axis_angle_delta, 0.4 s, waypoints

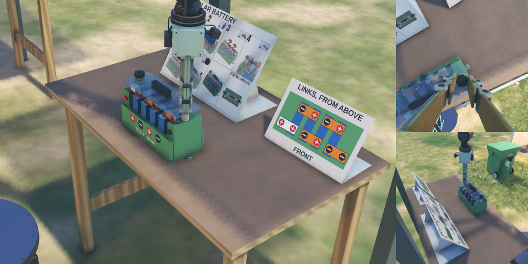R 519 -618 982, 0 1 -100, -58 -82 -1, 29. Base. Camera -320 -1713 1787, 53 65 -55, 79 -61 3

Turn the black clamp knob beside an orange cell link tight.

position: 0.0 0.0 0.2; rotation: 0.00 0.00 -1.00 5.0; gripper: 0.0
base: 0.0 0.0 0.0
